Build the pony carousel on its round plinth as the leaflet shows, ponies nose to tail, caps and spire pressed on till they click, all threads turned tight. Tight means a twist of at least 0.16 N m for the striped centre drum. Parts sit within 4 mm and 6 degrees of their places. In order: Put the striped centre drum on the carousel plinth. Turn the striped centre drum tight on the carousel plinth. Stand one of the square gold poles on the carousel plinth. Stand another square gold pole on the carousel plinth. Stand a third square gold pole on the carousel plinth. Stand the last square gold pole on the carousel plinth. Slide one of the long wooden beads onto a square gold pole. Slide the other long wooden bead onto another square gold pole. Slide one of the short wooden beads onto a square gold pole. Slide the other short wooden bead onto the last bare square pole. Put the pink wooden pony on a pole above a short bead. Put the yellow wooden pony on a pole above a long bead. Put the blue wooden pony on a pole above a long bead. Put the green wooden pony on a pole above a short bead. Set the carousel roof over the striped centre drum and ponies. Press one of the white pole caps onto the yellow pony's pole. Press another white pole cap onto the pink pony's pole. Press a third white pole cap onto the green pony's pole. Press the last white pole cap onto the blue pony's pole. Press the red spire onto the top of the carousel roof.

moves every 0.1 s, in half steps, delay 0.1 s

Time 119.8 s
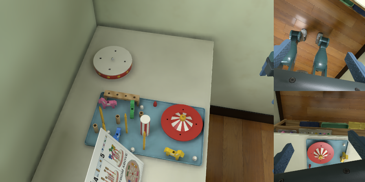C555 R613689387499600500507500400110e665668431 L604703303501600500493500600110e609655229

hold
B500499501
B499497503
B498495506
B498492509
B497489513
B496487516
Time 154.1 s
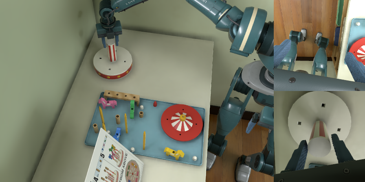C555 R468735484500600500595500531049e537651485 L605703347500600501409500541110e672654315

R500500500502384496500
R498500499501384498500e504512509
R500502500499382497500
R500500500499382497500
R501500498500384496500e505514507
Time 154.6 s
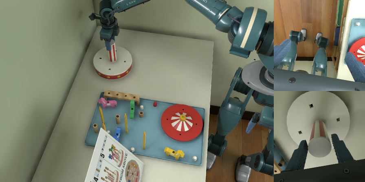C555 R468735484500600500518500598049e538654487 L605703347500600501409500541110e672654315

R501500498502384496500
R500500500499384497500
R501500503499384497500
R499500502499386497500e504514506
R500502500501384498500
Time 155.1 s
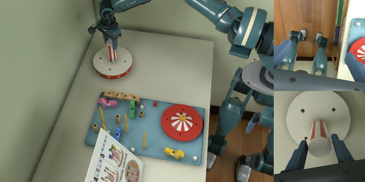C555 R468735484500600500422500562049e539657488 L605703347500600501409500541110e672654315

R500500500501384498500
R500500500500382496500
R500500500500384496500e503514504
R500500500499384497500
R500500500499384497500
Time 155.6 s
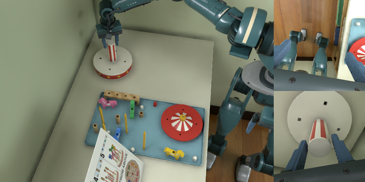C555 R468735484500600500408500461049e540659490 L605703347500600501409500541110e672654315

R500500500501396498500
R501500498501416498460
R500500500501444498460
R500500500501474498460
R498500499500494500490e499510502
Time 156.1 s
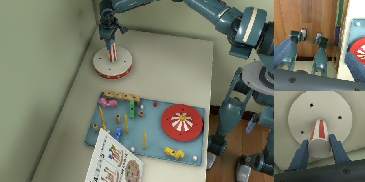C555 R468735484500600500467500406040e541660490 L605703347500600501409500541110e672654315

R498500499500500500490e499510502
R498500499500518500490
R498500499502546501500
R498500499501578503500
R500500500501602503500
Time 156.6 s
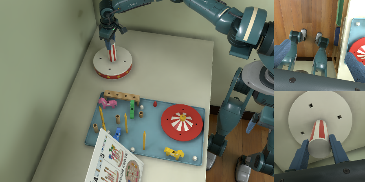C555 R468735484500600500456500410039e541661490 L605703347500600501409500541110e672654315

R499500502501612503500
R499500502501616503500e499494497
R499500502500616504500
R499500502502618505500
R500500500503596504500
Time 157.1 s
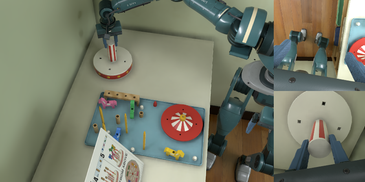C555 R468735484501600499401501489039e540659489 L605703347500600501409500541110e672654315

R500500500501566503500
R502500501501546503500e503500504
R502500501501540503500
R502500501501538503500
R502500501501538503500
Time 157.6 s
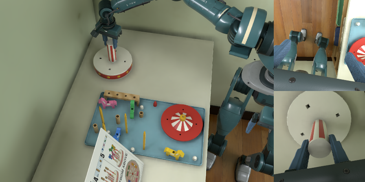C555 R468735484501600500413501550039e539658488 L605703347500600501409500541110e672654315

R502500501502558505500
R502500501502588505500
R502500501502590505500
R502500501503564504500e504496502
R502500501503546504500
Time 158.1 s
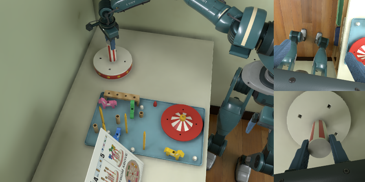C555 R468735484501600499457502590039e539656487 L605703347500600501409500541110e672654315

R502500501503540504500
R502500501504540502500
R502500501504538502500
R502500501504558502500
R503500499504590502500
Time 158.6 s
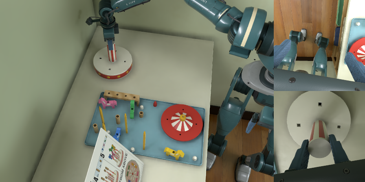C555 R468735484501600498495502600039e539655487 L605703347500600501409500541110e672654315

R503500499504610504500e499488497
R503500499504614504500
R503500499504596502500
R503500499502566501500
R503500499502546501500
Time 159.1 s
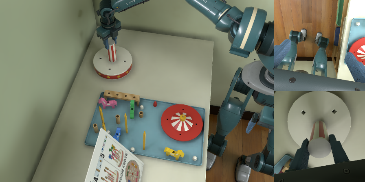C555 R468735484500600499575501566039e538652486 L605703347500600501409500541110e672654315

R501500498502538501500
R501500498502538501500
R501500498500538500500
R501500498500558500500e499498497
R501500498501590503500
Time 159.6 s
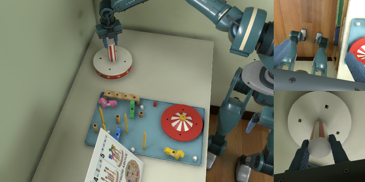C555 R468735484500600500595500532039e537651485 L605703347500600501409500541110e672654315

R501500498501608503500
R501500498500614504500
R501500498500616504500e497488492
R499498497500618504500
R498498499502604505500
